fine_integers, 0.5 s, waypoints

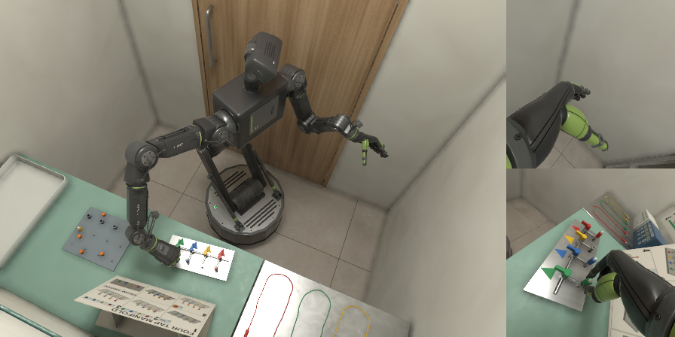R 244 -623 62, 1 0 -100, 88 47 1, 1, tips 15 34 124, 16 57 126, 7 43 72, -10 41 63, -21 39 57. L 522 278 183, 82 -30 -49, -29 -95 9, 96, tips 15 12 123, 21 -106 124, 4 -106 125, -13 -107 122, -28 -104 102. Base. Camera 757 -723 1542, -35 36 -86, 68 73 3
24411,-62336,6239,16190,26870,58,105,1517,3435,12423,1578,5738,12577,659,4342,7172,-973,4075,6330,-2092,3896,5682,52221,27778,18326,25187,-3057,14378,9600,1501,1198,12309,2111,-10567,12423,399,-10621,12530,-1255,-10690,12154,-2815,-10438,10222,0,0,0

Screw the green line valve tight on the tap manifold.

24285,-62409,6232,26677,16543,-118,0,1760,5314,11819,1875,3966,11859,661,4350,6585,-969,4080,5861,-2070,3997,5247,52237,27795,18322,25195,-3068,14386,9600,1500,1195,12310,2112,-10563,12425,399,-10616,12531,-1257,-10692,12153,-2816,-10435,10223,-27,-5,-1
